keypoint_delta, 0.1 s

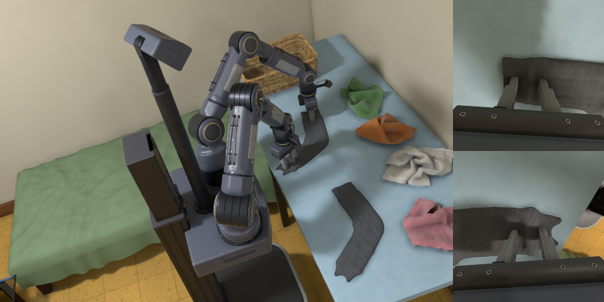R -59 1387 1327, 0 100 0, -77 0 -64, 33. L 64 1387 1586, 0 100 0, 7 0 -100, 33. Base. Camera 2201, -15 68 71, 98 22 0

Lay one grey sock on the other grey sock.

R503503501494499495504499504 L500503497499500504500500492 B500500500
